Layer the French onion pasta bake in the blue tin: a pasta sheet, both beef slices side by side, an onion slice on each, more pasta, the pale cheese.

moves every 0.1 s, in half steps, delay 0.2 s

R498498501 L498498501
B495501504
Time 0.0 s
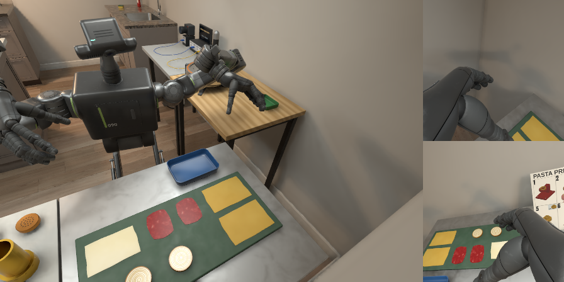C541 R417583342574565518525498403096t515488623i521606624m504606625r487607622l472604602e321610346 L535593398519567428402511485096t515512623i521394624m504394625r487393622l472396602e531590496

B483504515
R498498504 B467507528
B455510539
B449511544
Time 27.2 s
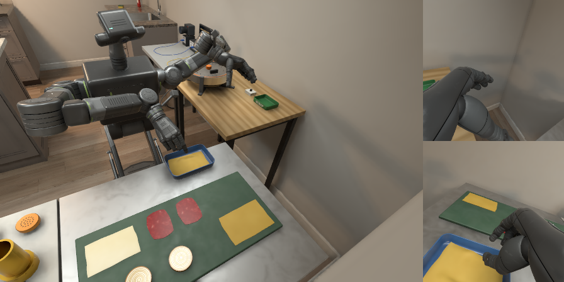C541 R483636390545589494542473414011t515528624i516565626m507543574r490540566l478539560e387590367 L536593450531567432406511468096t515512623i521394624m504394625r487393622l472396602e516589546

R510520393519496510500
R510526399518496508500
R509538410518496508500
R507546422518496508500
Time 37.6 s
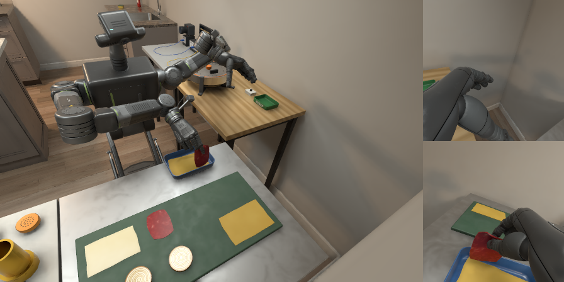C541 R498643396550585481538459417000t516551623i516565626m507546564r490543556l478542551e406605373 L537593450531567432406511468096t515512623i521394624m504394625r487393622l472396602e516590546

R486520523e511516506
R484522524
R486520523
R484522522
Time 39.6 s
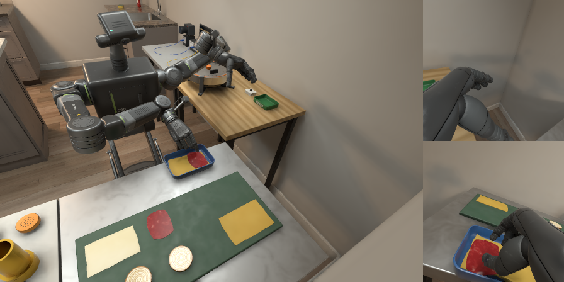C541 R492647407550585481538459417014t515526624i515567626m506544571r490541564l478539558e409610375 L536593450531567432406511468096t515512623i521394624m504394625r487393622l472396602e516590546

R484460488504500502500e479452491
R480466456508498503500m500500502r500499501e452462473
R474472427514498507500
R468478408515496508500
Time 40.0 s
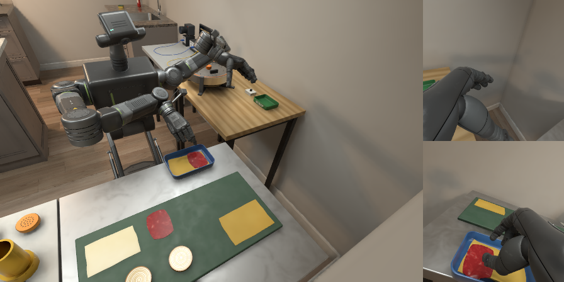C541 R489639405549586484539462416014t515527624i515567626m506544574r490541566l478539559e405602373 L537593451531567432406511468096t515512623i521394624m504394625r487393622l472396602e516590546

R466482397517496507500
R465488396517496507500
R465496393518496508500
R465502393516496510500
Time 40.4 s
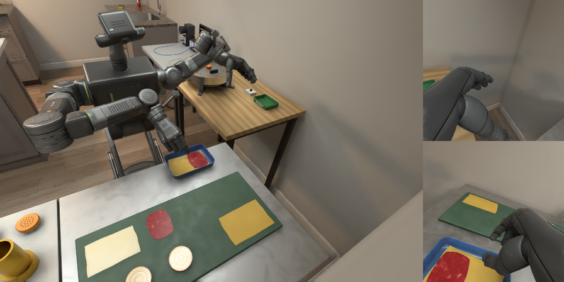C541 R482635385544590495543474414014t515527624i515567626m506544574r490540566l478539559e385602363 L536593450531567432406511468096t515512623i521394624m504394625r487393622l472396602e516590546

R464508391516496510500e425532481
R463512394518496508500
R463522397518498508500
R464528398515498508500
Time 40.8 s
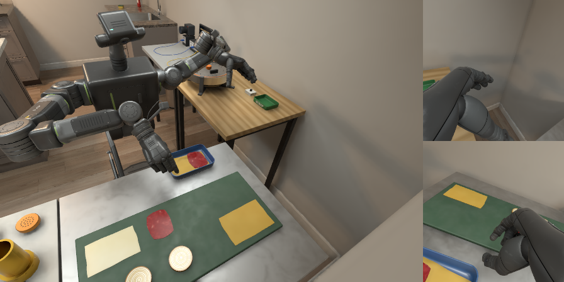C541 R475637363538592509547489413014t515527624i515567626m506544574r490540566l478539559e369607359 L536593450531567432406511468096t515512623i521394624m504394625r487393622l472396602e516590546

R467536404515496508500
R470542414514496507500
R478544435508498503500
R482544452
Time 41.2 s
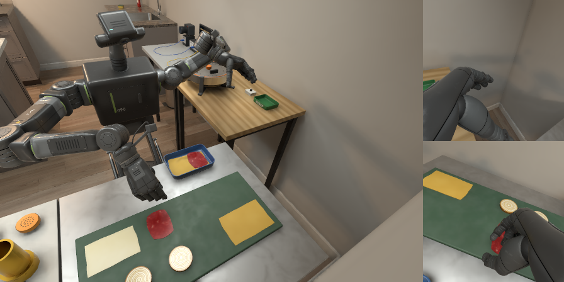C541 R468645344532593520550502413014t515527624i515567626m506544574r490540566l478539559e361612358 L536593450531567432406511468096t515512623i521394624m504394625r487393622l472396602e516590546

R486534472
R492522488500500500500
R496510495
hold
